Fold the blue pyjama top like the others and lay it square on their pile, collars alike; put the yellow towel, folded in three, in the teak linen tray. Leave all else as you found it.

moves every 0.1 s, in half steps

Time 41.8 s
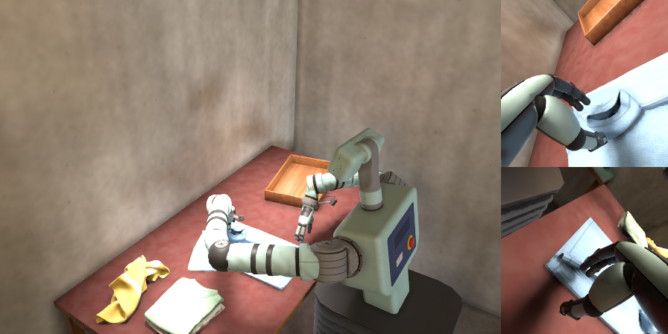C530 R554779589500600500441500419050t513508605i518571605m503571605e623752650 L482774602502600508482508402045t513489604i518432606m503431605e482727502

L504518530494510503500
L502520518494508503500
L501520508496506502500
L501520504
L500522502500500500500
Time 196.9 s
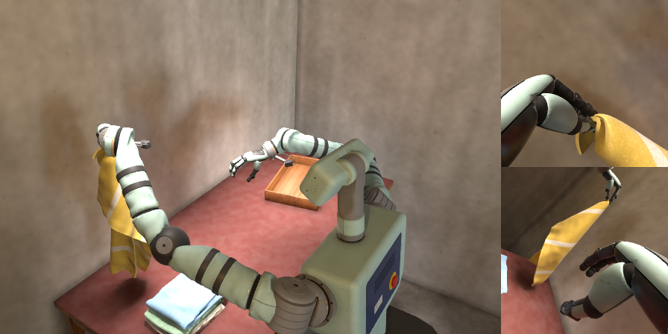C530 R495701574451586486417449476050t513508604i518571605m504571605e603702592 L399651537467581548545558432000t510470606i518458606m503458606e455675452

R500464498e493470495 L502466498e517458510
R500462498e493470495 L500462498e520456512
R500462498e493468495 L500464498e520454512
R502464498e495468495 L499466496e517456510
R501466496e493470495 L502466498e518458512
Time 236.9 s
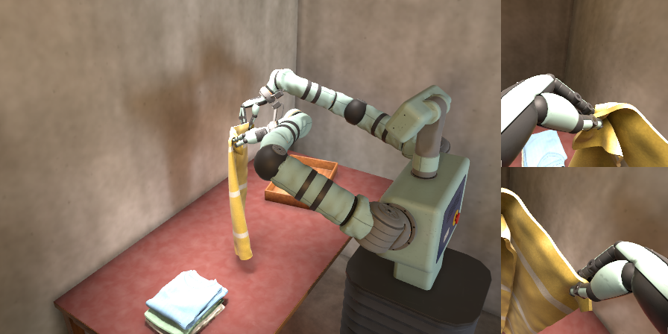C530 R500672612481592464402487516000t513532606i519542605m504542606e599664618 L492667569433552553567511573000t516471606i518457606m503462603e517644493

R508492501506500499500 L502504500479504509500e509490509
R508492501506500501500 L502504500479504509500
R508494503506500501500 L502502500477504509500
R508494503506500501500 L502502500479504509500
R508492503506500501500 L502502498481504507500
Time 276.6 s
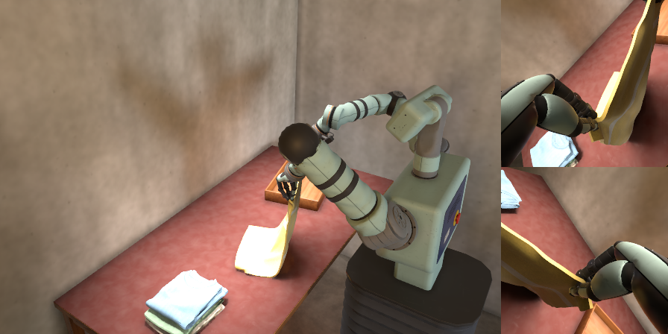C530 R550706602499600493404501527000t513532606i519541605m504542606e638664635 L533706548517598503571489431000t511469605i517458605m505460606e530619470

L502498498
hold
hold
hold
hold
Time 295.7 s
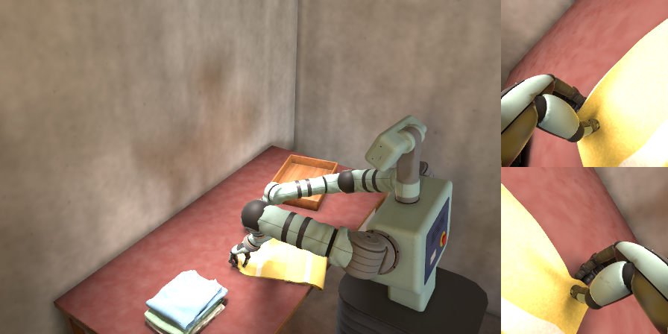C530 R504791617503600499403503524011t513531603i518553605m503555605e599737617 L492791564506600499596494474009t513470603i518450605m503448605e507693505

R506500499t501508498i499492498m500495499 L504498499t501490497i499508498m500505499
R508500499t502516493i499486495m500492497 L506498499t502482492i499513494m500508497
Rt502517493i499486495m500492498 L506498497t502481492i499512495m500508497
R506502499i499486495m500492498 Li500512495
hold
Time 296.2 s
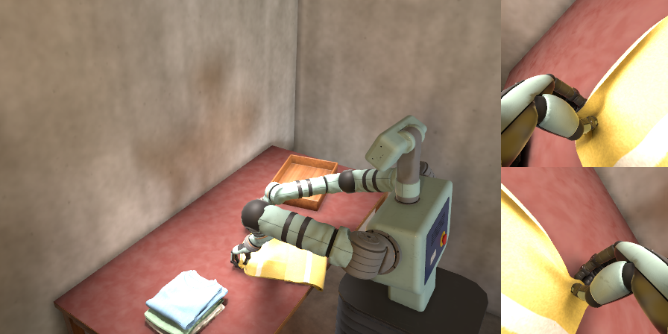C530 R505791617503600499403503524005t514534602i517550605m503552604e599737618 L493791564506600499596494474000t514466603i518454604m503455603e507693505

Rt502517493i499486495 Lt502483492i499513495m501504499
R504502498t502517492i500485494m501493497 Lt501482492
Li498514494
Rt502518492m501492497 Lm500504499
Rm500493498 Lm500505498
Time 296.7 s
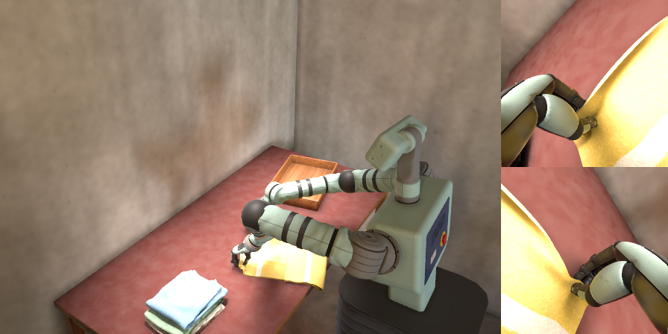C530 R505791617503600499403503524003t514534603i518550605m504549603e599737618 L493791564506600499596494474000t512466603i516454604m504455603e507693505

Ri499485494 Lt503481492
Li501515494
R504500498t501516493 L502496500t503483492i501514494
R504496498500500498500t501515494i499486495 L504492499500500498500t502484493i499513495m500505498
R504492498499500496500t501514494i499487495m500497499 L504488499498500496500
R504486498499500496500 L506484497498500496500t501485494
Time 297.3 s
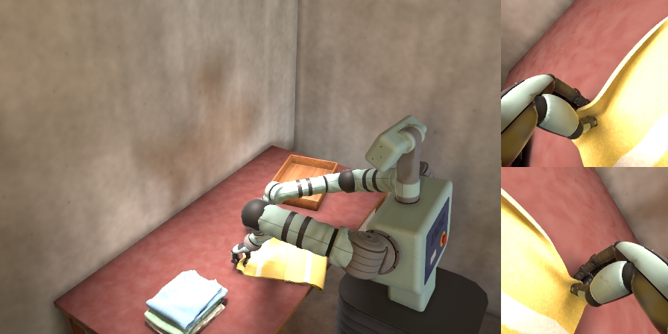C530 R505791617504600499403504525003t514533603i518549605m503548604e599736618 L493791564507600498596493474000t513466603i518454605m503456604e507692505

R506480497499498494500t501514494 L508478497499500496500t503486494m501504499
R509474495499498494500i499488496 L510474497499500496500i501512495
R511470494497500494500t501514495 L511472494499500496500
R512468496497502494500i499489496 L513470494498500496500t504486495
R514468496499500494500m501496499 L515468494498500496500
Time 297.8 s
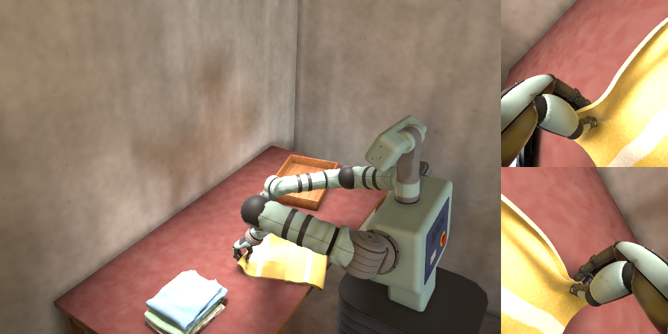C530 R507784616510599498404510524003t514533603i518548605m503548604e599733620 L496784563511599497596488474000t512466603i519455605m504455605e507687503

R516468496i499489496 L518466496
R517468494499500496500 L517468494500500498500
R515470494t501515494i499488495m500495498 L515472494500500498500
R512478496498500498500 L512480496
R506488499 L506488497
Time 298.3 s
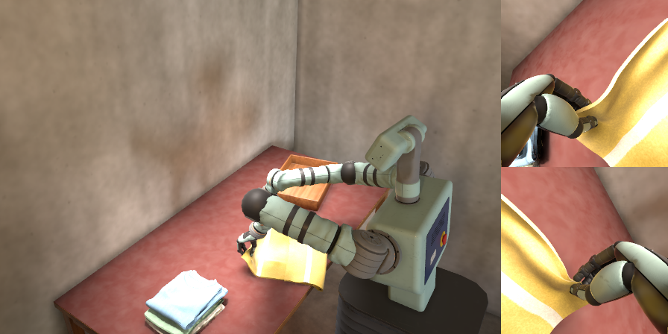C530 R511777615513599497404513524003t514533604i518548605m504548604e601730623 L500777562513599497596487474000t513466603i519455605m504455605e508681501

R504494498500500498500 L504496498500500498500
hold
hold
hold
hold
hold
hold
hold
hold
hold
hold
hold
hold
Li498511495
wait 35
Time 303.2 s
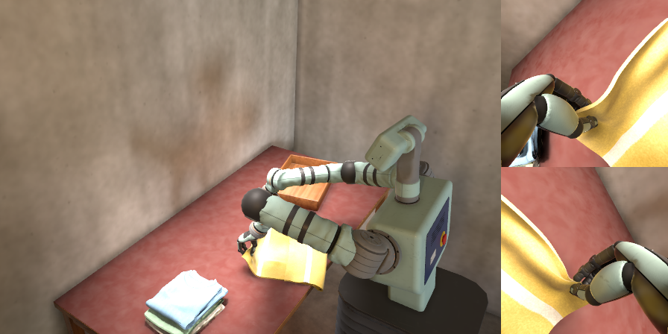C530 R511777615514599497404514524003t514533604i518548605m504548604e601730623 L500777562514599496595486474000t513466603i519455605m504455605e508681501

R506492499501500504500 L508492497501500504500
R512488496503500510500 L513486494503500510500
R518484496504500514500 L519484493504502514500
R522482497504500514500e531500518 L523482491504502514500
R520484497504500512500 L521484491504502512500
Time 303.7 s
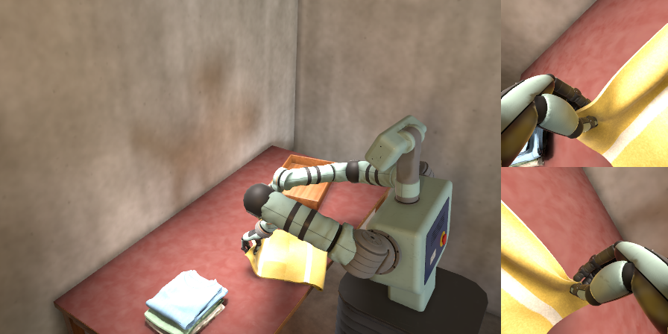C530 R513775615506600499403506524003t514533604i518548605m504548604e607730627 L503774561506600498596494473000t513466603i519455605m504455605e509678502

R516488496501500510500 L517488494503502510500
R508492497501500506500 L509492495501500506500
hold
hold
hold
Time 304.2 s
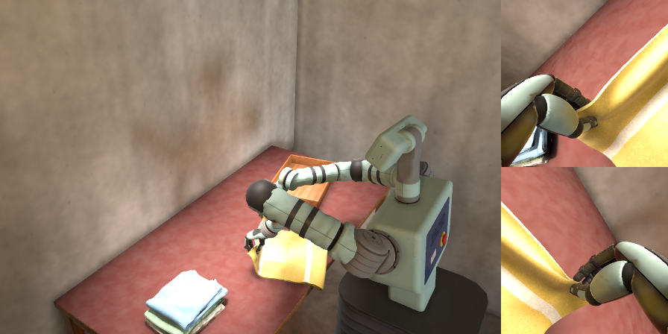C530 R515773615500600501403500524003t514533604i518548605m504548604e610731628 L505773560500600500596500472000t513466603i519455605m504455605e511676503

hold
B494497500
R502496498 B481492500
B468487500
B458483500
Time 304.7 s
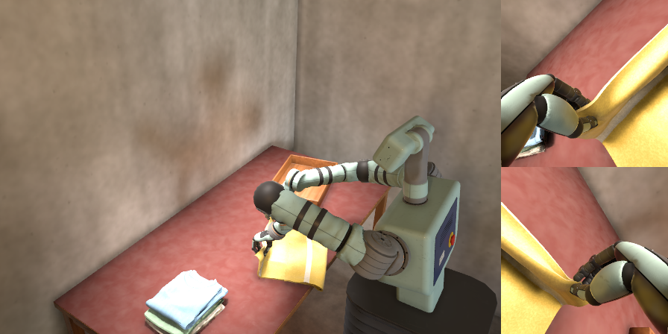C530 R525773612500600501403500524003t514533604i518548605m504548604e619731626 L515773558501600500596499472000t513466603i519455605m504455605e519675501

B452480500
B453480500
B460484500
B472489500
B487494500
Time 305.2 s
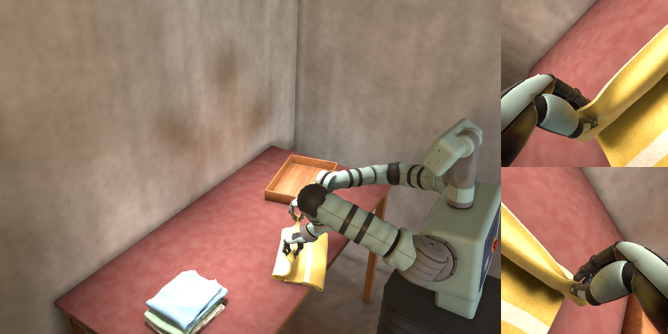C530 R549772607499600501403499524003t514533604i518548605m504548604e641731620 L539772552500600500596500472000t513466603i519455605m504455605e542676496

L490504499
hold
hold
hold
hold
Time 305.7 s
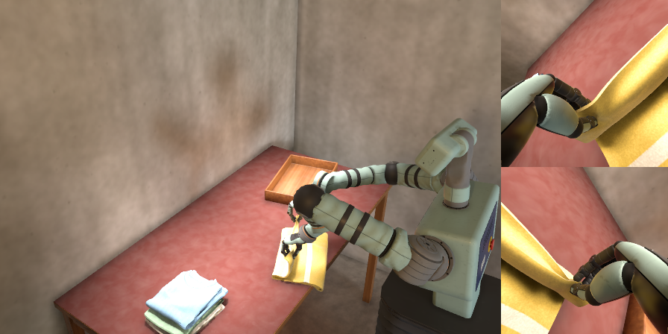C530 R548773607500600501403500524003t514533604i518548605m504548604e643731621 L538773553500600500596500472000t513466603i519455605m504455605e543676496

hold
hold
hold
hold
hold
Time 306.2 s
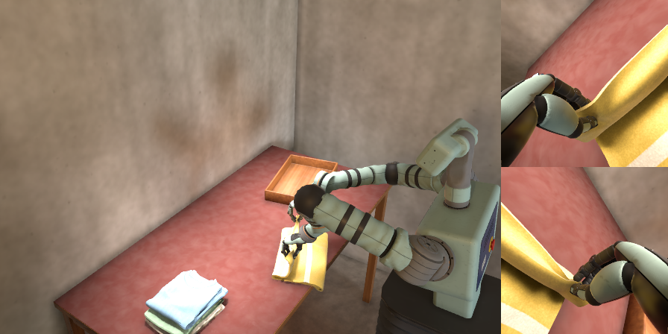C530 R548773607500600501403500524003t514533604i518548605m504548604e643731620 L537773553500600500596500472000t513466603i519455605m504455605e543676496

hold
hold
hold
hold
hold
hold
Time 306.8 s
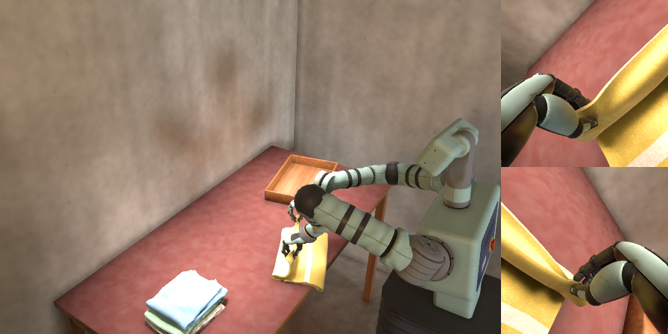C530 R548773607500600501403500524003t514533604i518548605m504548604e643731620 L538773553500600500596500472000t513466603i519455605m504455605e543676496

hold
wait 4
R508498497501500504500 L508498497501500504500
R516500496503500508500 L515500494503500506500
R522502495504500512500 L521502493503502508500
R523504493504498514500 L523504491503502510500
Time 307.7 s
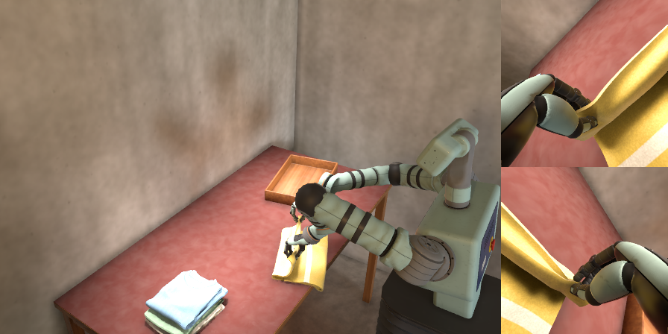C530 R550774607495600502403494524003t514533604i518548605m504548605e647733622 L540773552497600501596504472000t513466603i519455605m504455605e544676498

R527508492502498516500 L525506491503502510500
R529508492502498518500 L527508490504502512500
R529510492504498518500 L527510490504502512500
R529512494506500517500 L529512490504504512500
R529514492505500520500 L529514490504504512500
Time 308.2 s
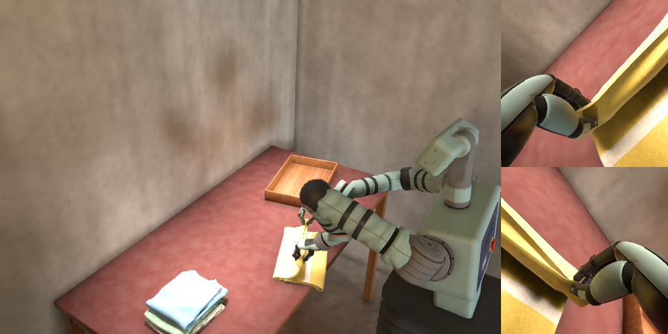C530 R557777605478597506405478522002t514533603i518548605m504548605e659740623 L547776550486599505594515470000t513466603i519454605m504455605e548678505

R529514492505498520500 L527514490504504512500
R527516492504498518500 L527514490504504512500
R525518493504498518500 L525516491504504512500
R523518493504498518500 L523518491503504510500e531516538
R521516493504500516500 L521516493503504510500e542510543
